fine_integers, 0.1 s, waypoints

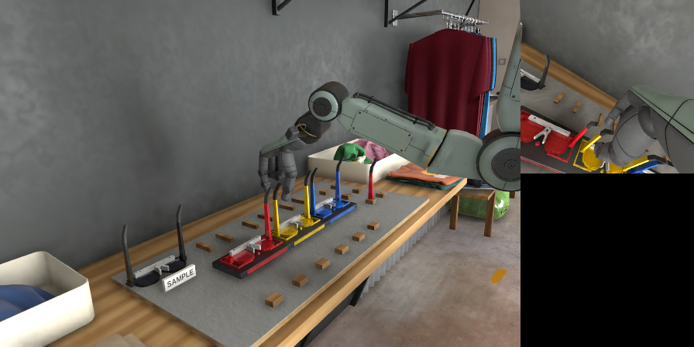R 518 272 149, 8 5 -100, 96 25 9, 22, tips 19 27 149, 20 85 150, 8 52 89, -13 49 79. Base. Camera -265 715 436, 86 -44 -26, -47 -88 -5
51837,27173,14907,18994,24555,1340,2231,1950,2734,14861,1973,8508,15020,800,5243,8940,-1332,4879,7948,0,0,0

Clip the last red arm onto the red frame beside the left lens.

50763,26846,17821,19001,24566,1304,2301,1885,2643,14919,1933,8524,15032,789,5248,8935,-1334,4879,7959,0,0,-6
